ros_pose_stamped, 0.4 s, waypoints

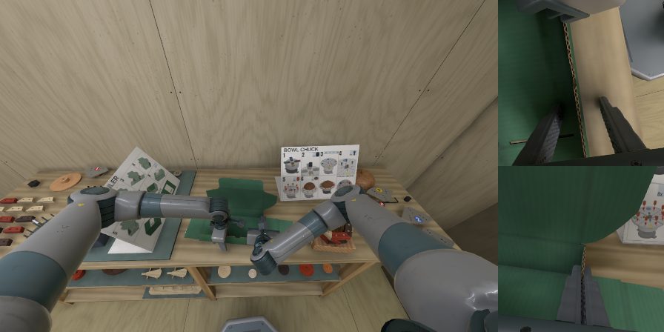R 550 -120 43, 85 -16 -51, -19 -98 -1, 2. L 475 64 18, 0 0 -100, -98 19 0, 55. Base. Camera 137 -8 773, 74 -8 -67, -10 -99 0
right_pose: {position: {x: 0.5502, y: -0.1195, z: 0.0434}, orientation: {x: 0.864, y: -0.086, z: 0.494, w: 0.046}}
right_gripper: {position: 0.0023}
left_pose: {position: {x: 0.4753, y: 0.0641, z: 0.0181}, orientation: {x: 0.636, y: -0.771, z: 0.002, w: 0.001}}
left_gripper: {position: 0.0555}
base: {forward: 0.0000, left: 0.0000, turn_left: 0.000}

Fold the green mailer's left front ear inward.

right_pose: {position: {x: 0.5509, y: -0.1199, z: 0.0355}, orientation: {x: 0.867, y: -0.084, z: 0.489, w: 0.045}}
right_gripper: {position: 0.0000}
left_pose: {position: {x: 0.4829, y: 0.0983, z: 0.0391}, orientation: {x: 0.675, y: -0.738, z: 0.002, w: 0.001}}
base: {forward: -0.0001, left: 0.0000, turn_left: 0.000}
